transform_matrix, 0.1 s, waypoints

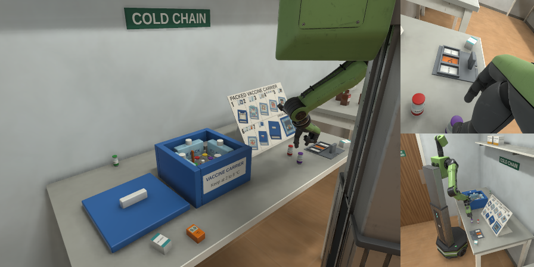R 33 -447 93, 14 -19 -97, -76 -65 2, 20, tips 16 22 124, 15 71 126, 6 43 74, -10 40 66. Base. Camera 86 571 548, 34 -86 -39, -93 -35 -4
matrix: 0.636 -0.759 0.141 0.033 -0.735 -0.651 -0.190 -0.447 0.237 0.017 -0.971 0.093; gripper: 0.020; thumb: 0.016 0.022 0.124; index: 0.015 0.071 0.126; middle: 0.006 0.043 0.074; ring: -0.010 0.040 0.066
base: 0.000 0.000 0.000

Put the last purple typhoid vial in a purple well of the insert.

matrix: 0.641 -0.755 0.139 0.034 -0.731 -0.655 -0.191 -0.448 0.235 0.020 -0.972 0.088; index: 0.015 0.071 0.125
